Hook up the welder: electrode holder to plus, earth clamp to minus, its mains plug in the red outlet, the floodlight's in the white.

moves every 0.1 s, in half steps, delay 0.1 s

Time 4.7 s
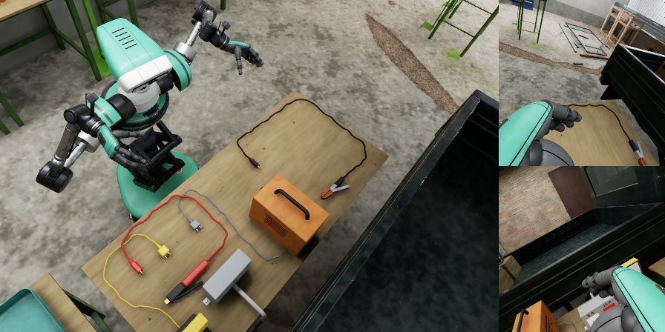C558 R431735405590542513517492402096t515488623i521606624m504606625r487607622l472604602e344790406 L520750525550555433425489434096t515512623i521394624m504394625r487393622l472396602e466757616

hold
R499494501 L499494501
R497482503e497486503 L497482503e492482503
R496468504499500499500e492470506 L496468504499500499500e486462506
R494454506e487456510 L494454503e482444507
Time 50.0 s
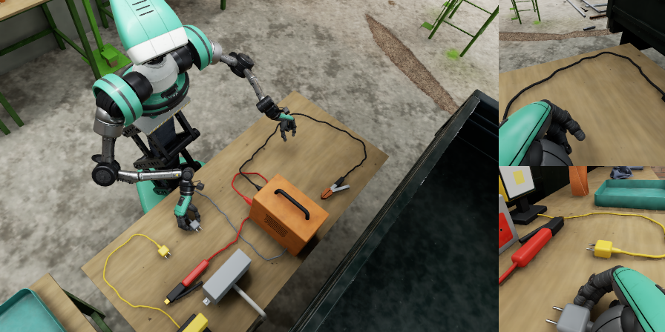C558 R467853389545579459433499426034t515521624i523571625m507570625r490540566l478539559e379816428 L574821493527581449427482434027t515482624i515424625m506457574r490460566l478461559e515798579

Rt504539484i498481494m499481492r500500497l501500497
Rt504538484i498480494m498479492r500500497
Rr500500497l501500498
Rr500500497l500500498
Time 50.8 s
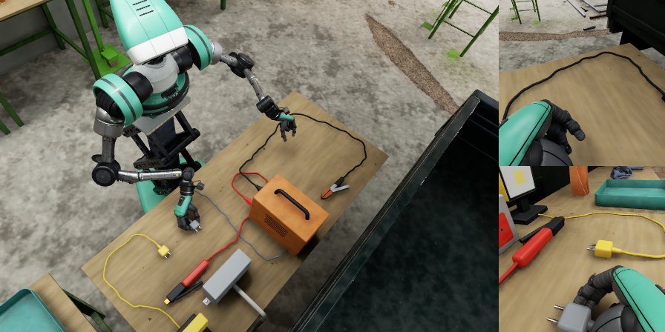C558 R467853389545580459433500426031t515524624i523570625m506570625r490540559l479540554e379815428 L574821493527581449427482434027t515482624i515424625m506457574r490460566l478461559e515798579

R503448481t504535486i498481494m500481492l500501498
R505446460t502527491i499485496m500484494r500501498l500501498
R508464433500502500500t503530489i499483495m500483493
R511484410500504500500t503534487i499482495m499481493r500501499l500501499e516482472
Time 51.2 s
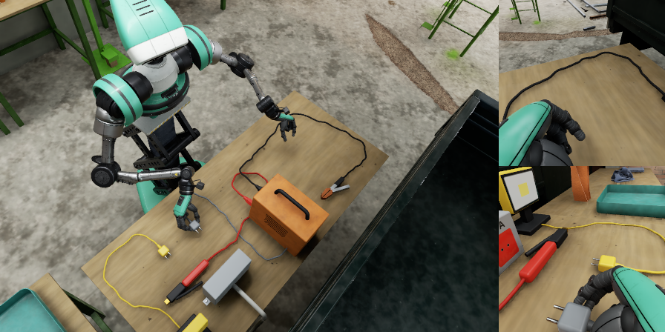C558 R468843384545580460433500426031t515524624i523570625m506570625r490541557l478541551e380814425 L574821493527581449427482434027t515482624i515424625m506457574r490460566l478461559e515798579

R512496397498504499500t504538485i498480494m499479492r500502499e522480471
R513498393498504499500e525482474
R518498397t504538484m499479491e535484477
R525498403499502502500e545486481
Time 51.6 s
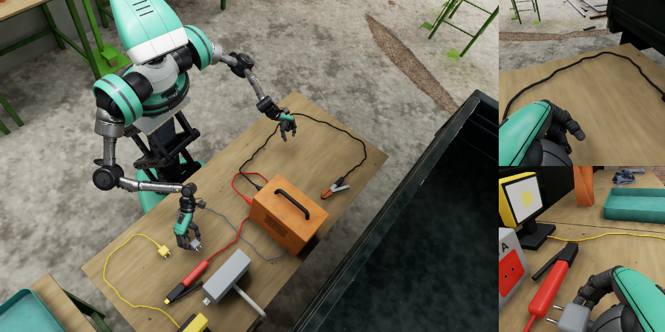C558 R470843365544580458431500428031t515524624i524570625m506570625r490543556l478542551e384810420 L574821493527581449427482434027t515482624i515424625m506457574r490460566l478461559e515798579

R533500418e554486486
R542502436498502499500e557488488
R536500457e548490493
R526500475
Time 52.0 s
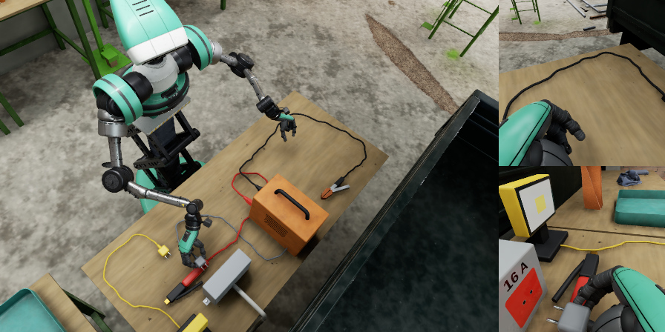C558 R478843346543580457430500429031t515524624i524570625m506570625r490543556l478542551e395807416 L574821493527581449427482434027t515482624i515424625m506457574r490460566l478461559e515798579

R513498490
hold
hold
R500498500
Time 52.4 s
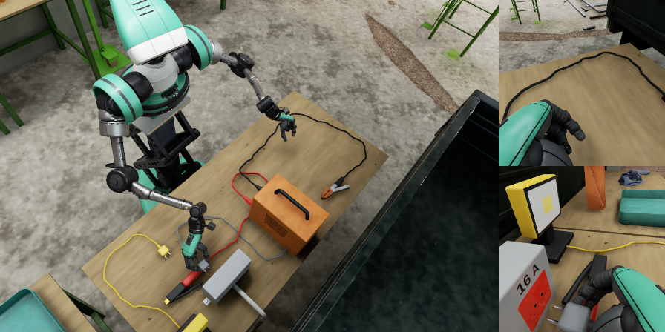C558 R480843344543579457430499429031t515524624i524570625m506570625r490543556l478542551e399807416 L574821493527581449427482434027t515482624i515424625m506457574r490460566l478461559e515798579

R500498497
R502500489
R504500480
R508500475500498500500
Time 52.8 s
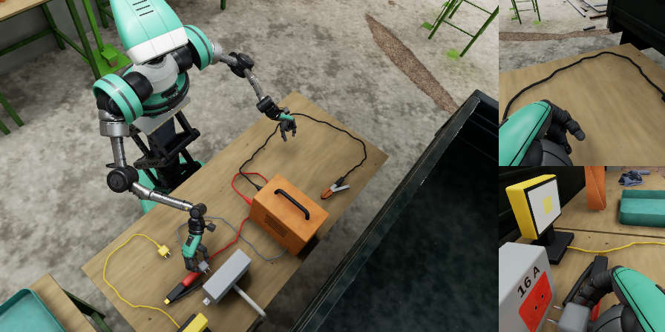C558 R480843342543579457430499429031t515524624i524570625m506570625r490543556l478542551e400806416 L574821493527581449427482434027t515482624i515424625m506457574r490460566l478461559e515798579

R508500475
R506500481
R502500489
hold
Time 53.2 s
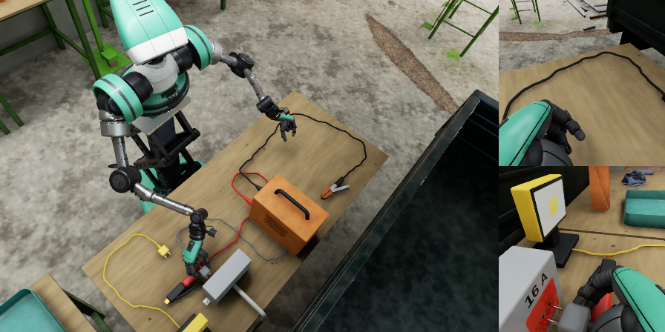C558 R482844338543580458430499428031t515524624i524570625m506570625r490543556l478542551e403805415 L574821493527581449427482434027t515482624i515424625m506457574r490460566l478461559e515798579

hold
hold
R503498497
R505498494
R508498494
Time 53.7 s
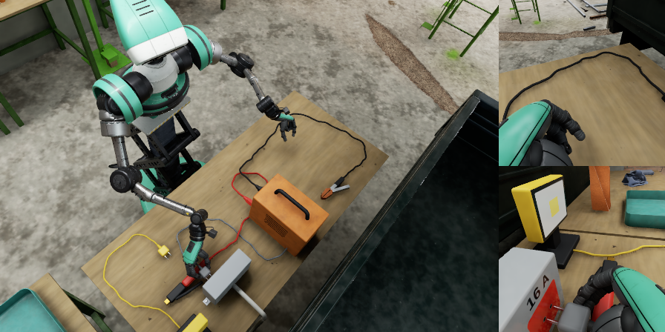C558 R482843337543579457430499428031t515524624i524570625m506570625r490543556l478542551e403805415 L574821493527581449427482434027t515482624i515424625m506457574r490460566l478461559e515798579

R508500494
R505498494
R504498495
hold
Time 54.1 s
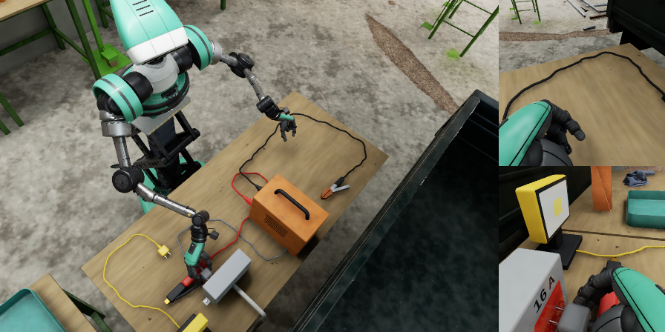C558 R483843335543580457430499428031t514524624i524570625m506570625r490543556l478542551e405804415 L574821493527581449427482434027t515482624i515424625m506457574r490460566l478461559e515798579

hold
hold
R504498498
R507500495500502500500
R511500493
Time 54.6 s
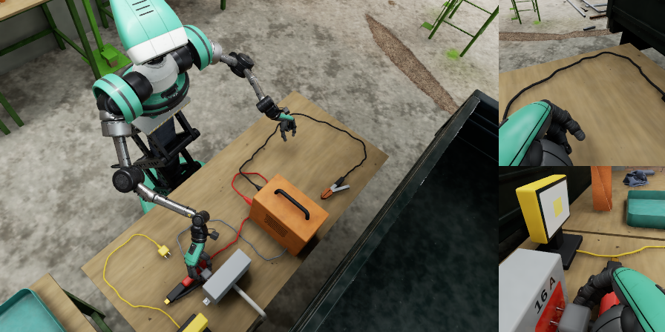C558 R484843335543580457430499428031t514524624i523570625m506570625r490543556l478542551e406804415 L574821493527581449427482434027t515482624i515424625m506457574r490460566l478461559e515798579

R514500493500502500500t507538485r499500500
R516500493500502500500
R518500492500504500500
R516500493498504499500
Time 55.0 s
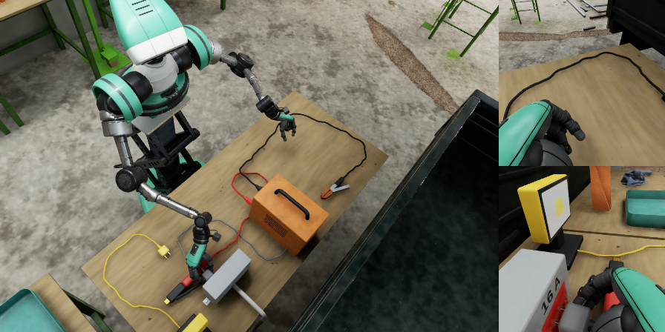C558 R485843334542580457429499430031t513524624i523570625m506570625r490543556l478542551e409803415 L574821493527581449427482434027t515482624i515424625m506457574r490460566l478461559e515798579

R519502493498504499500
R522502490
R526504488500502500500t507538484m500480492
R529504488498502499500
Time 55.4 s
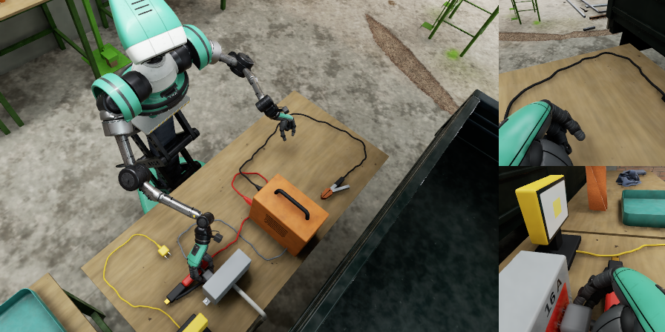C558 R486843334541580455427499432031t511525624i523570625m506570625r490543556l478542551e412802415 L574821493527581448427482434027t515482624i515424625m506457574r490460566l478461559e515798579

R529504488498502499500
hold
hold
hold
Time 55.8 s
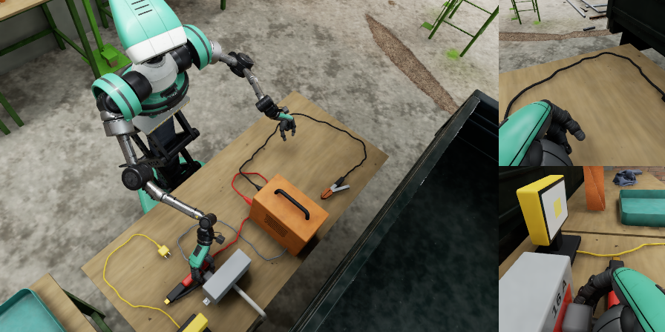C558 R487843333539580455425500434030t509527623i523571625m507573626r490543556l478542551e416801416 L574821493527581448427482434027t515482624i515424625m506457574r490460566l478461559e515798579

R508502497
R499498502
R495498503
R495498506
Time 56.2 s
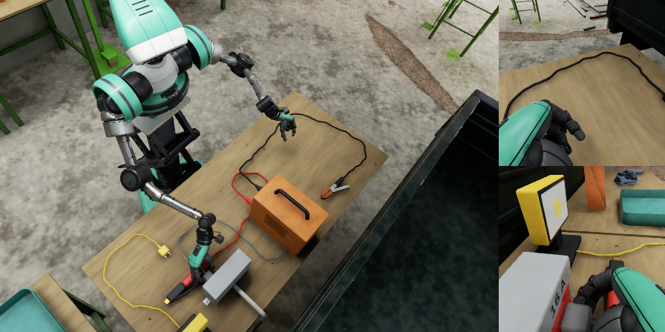C558 R487843333540580455426500433030t511526623i524571625m507572626r490543556l478542551e414802415 L574821493527581449427482434027t515482624i515424625m506457574r490460566l478461559e515798579

hold
hold
hold
hold
R499498502t503520495i499490498m499488497
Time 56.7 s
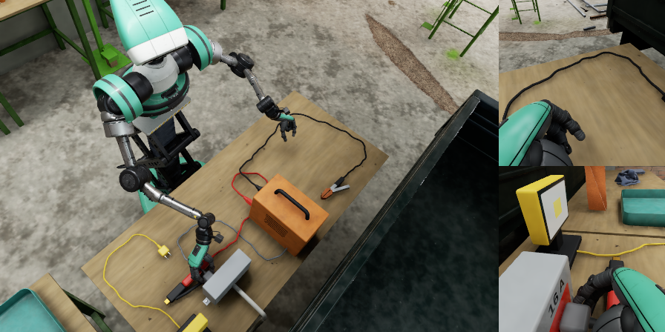C558 R486843333541579455426500433031t512526623i524571625m508572626r490543556l478542551e412802415 L574821493527581449427482434027t515482624i515424625m506457574r490460566l478461559e515798579

R500498500t499500500i499500500m500499500
Rt500499500i500501500m500501500
Rt500499500i500502500m500502500
Rt501499500i500502500m500502500
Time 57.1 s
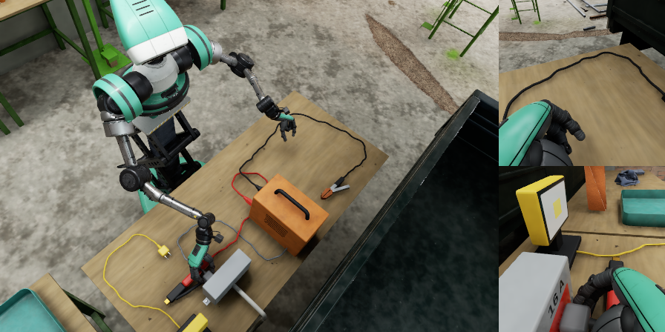C558 R486843333540579455426500433035t512524624i524573626m508574626r490543556l478542551e413802416 L574821493527581449427482434027t515482624i515424625m506457574r490460566l478461559e515798579

Rt500498500i500502500m500502500
Rt502490500i500507500m500507499r500499504l500499503
Rt502487500i500510500m499509499r500499503
Rt502490500i500507499m499506499r500498507l501498506
Ri500503500r500499504l501499503
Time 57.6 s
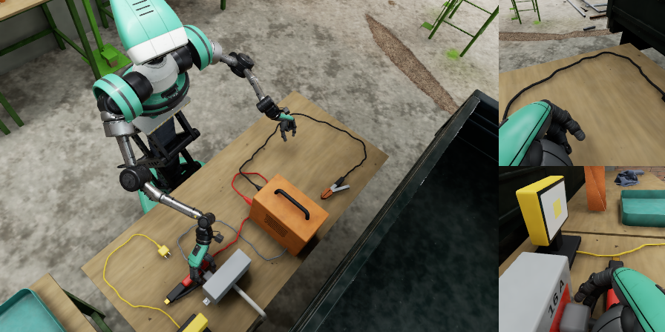C558 R486843333540579455426499433050t513516624i524579626m508581626r490542558l478541553e413802416 L574821493527581449427482434027t515482624i515424625m506457574r490460566l478461559e515798579

R499496502t501500501m499499500l500500503
R491480508501502498500i500499500r500500502l500500502
R479462519504506498500
R461446533507508498500r500500502e455504488
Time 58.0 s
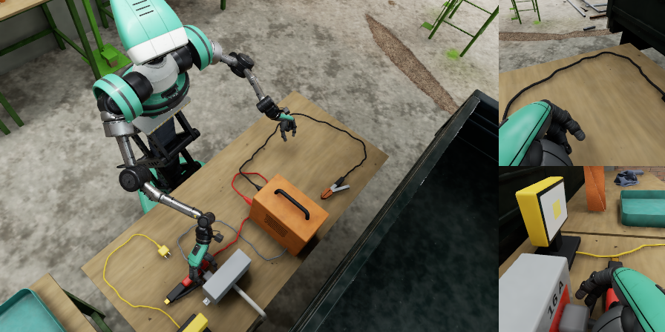C558 R486841334540579454425500434056t515511624i524582626m506582625r490541563l478540557e412802415 L574821493527581449427482434027t515482624i515424625m506457574r490460566l478461559e515798579

R448442545508510497500r500500502l501500501
R432456558510512495500
R420478566510510495500
R413504568504498498500r500500501l500499501e396516511
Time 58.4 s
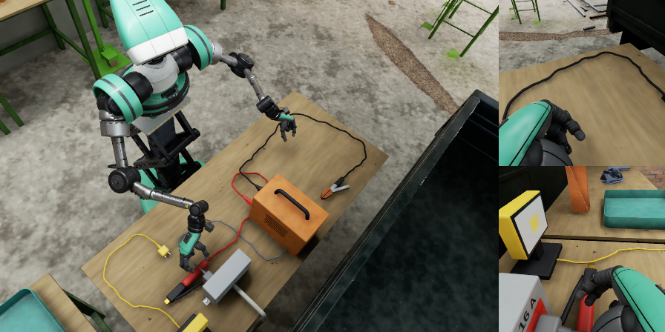C558 R475831343539580456421505439055t515512625i524581625m506582625r490541565l479540559e400804414 L574821493527581449427482434027t515482624i515424625m506457574r490460566l478461559e515798579

R412522566497486503500e375506514
R410532568495478503500e365492519
R413536568495478503500e368478522
R420534563495480503500e382464520
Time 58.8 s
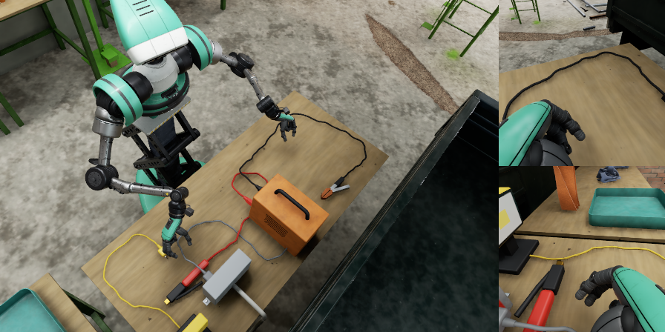C558 R458834357542580458425505434055t515512625i524581625m506582625r490541566l478539560e376806417 L574821493527581449427482434027t515482624i515424625m506457574r490460566l478461559e515798579

R432530555495482503500e402456516
R451522539497486503500e431462510
R469514526497492503500e459472505
R485506514e482486503
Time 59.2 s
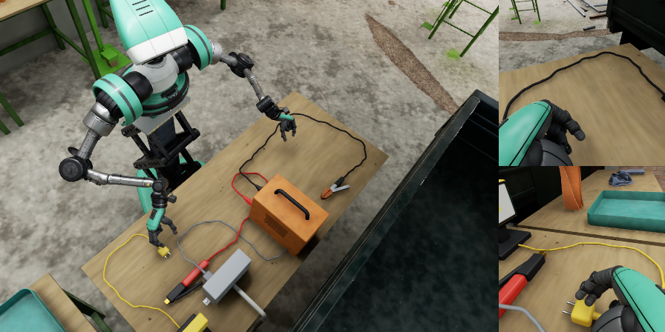C558 R444840369546580461435501424055t515512625i524581625m506582625r490541566l478539560e355798421 L574821493527581448427482434027t515482624i515424625m506457574r490460566l478461559e515798579

hold
hold
hold
R495508485
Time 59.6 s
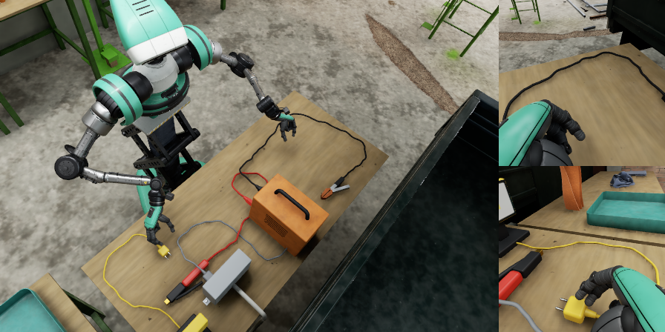C558 R442840370546580461436500423055t515512625i524581625m506582625r490541566l478539560e353796421 L574821493527581449427482434027t515482624i515424625m506457574r490460566l478461559e515798579

R489516467500502500500
R484526454500506500500
R485534453500506500500
R487540466500504500500
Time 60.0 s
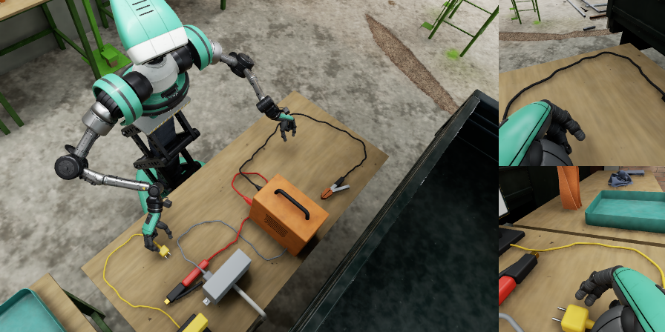C558 R439845363545580460434500425055t515512625i524581625m506582625r490541566l478539560e353797421 L574821493527581449427482434027t515482624i515424625m506457574r490460566l478461559e515798579

R492542482
R497534495
R500522500e504506501
R500510500
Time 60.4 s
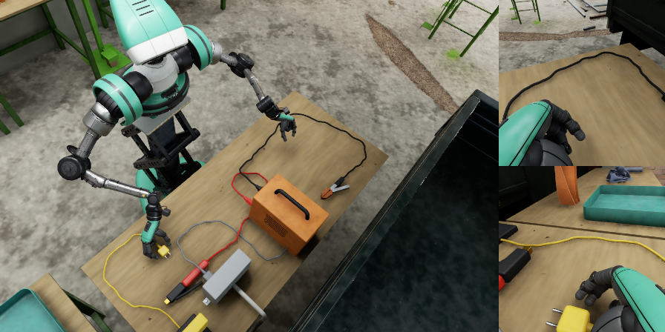C558 R438852360545580459433500426055t515512625i524581625m506582625r490541566l478539560e354799423 L574821493527581449427482434027t515482624i515424625m506457574r490460566l478461559e515798579

R500504500
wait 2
Rt500504499i500495500m500495500
hold
Rt500505500i500495500
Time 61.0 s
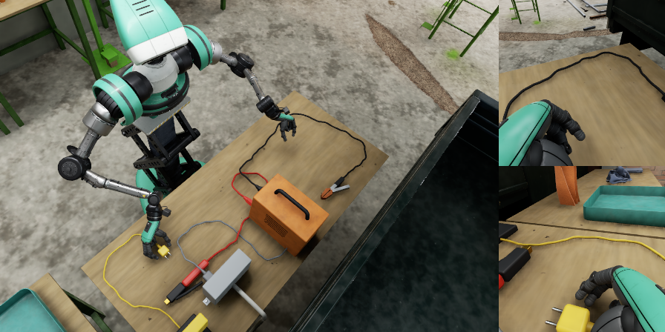C558 R438853360544580459433499426053t515513625i524581625m507581625r490541566l478539560e354799423 L574821493527581449427482434027t515482624i515424625m506457574r490460566l478461559e515798579

Rt500504500i500495500m499495500
Rt500504500i500495500
Rt500504500i500495500m499495500
Rt500504500i500495500m500496500
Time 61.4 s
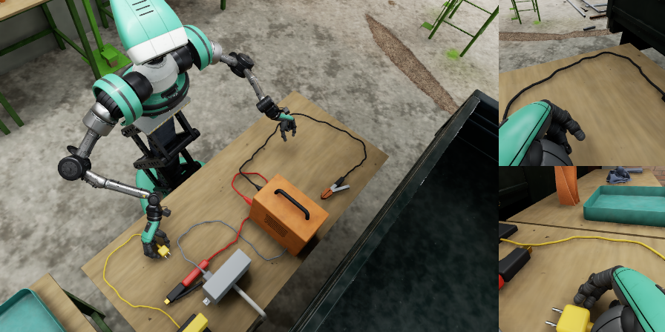C558 R438853359544580459433499426042t515518624i524574625m507577625r490541566l478539560e354799423 L574821493527581449427482434027t515482624i515424625m506457574r490460566l478461559e515798579

Ri500495500m500496500
Rt500499500i500495500m500496500
Ri499500500m500496500
Rm500496500
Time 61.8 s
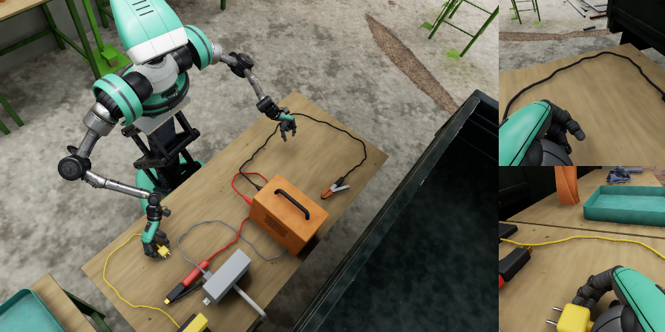C558 R438853359544580459433499426037t515520624i524570626m507574625r490541566l478539560e354799423 L574821493527581449427482434027t515482624i515424625m506457574r490460566l478461559e515798579

Rm500496500
Ri500501500m499496500
Rm499496500
Rm499498500
Rt501516497i499492498m499494498r500500499l501500499
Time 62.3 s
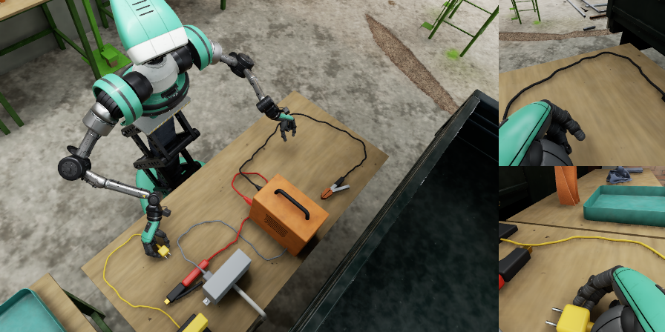C558 R438853359545579459433499426037t515519624i524571626m507569625r490541566l478539560e354799423 L574821493527581449427482434027t515482624i515424625m506457574r490460566l478461559e515798579

Rt503531491i498485496m499487495r500500497l501500497
Rt504540485i498480494m499481492
Ri498480494r500500497
Rt504538485i498479493m499480491r500500497l501501497
